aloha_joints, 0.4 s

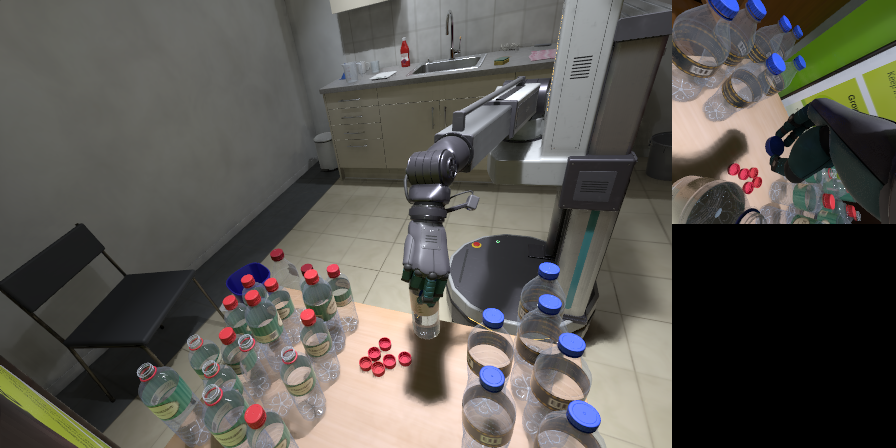R joints -79 97 282 10 -59 -41, 183 860 947, 25 9 -97, -38 92 -1, 23, tips 15 28 122, 24 68 123, 6 63 122, -8 29 67, -17 31 59. Torso joints 553. Camera 60 1276 1409, 47 -70 -54, -88 -44 -20
[-1.383, 1.695, 0.282, 0.178, -1.035, -0.708, 0.24, 0.015, 0.028, 0.122, 0.024, 0.068, 0.123, 0.006, 0.063, 0.122, -0.008, 0.029, 0.067, -0.017, 0.031, 0.059, 0.553]

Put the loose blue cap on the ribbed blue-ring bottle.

[-1.313, 1.756, 0.275, 0.418, -1.199, -1.063, 0.08, 0.016, 0.034, 0.121, 0.024, 0.062, 0.122, 0.006, 0.061, 0.122, -0.008, 0.029, 0.066, -0.016, 0.031, 0.060, 0.553]
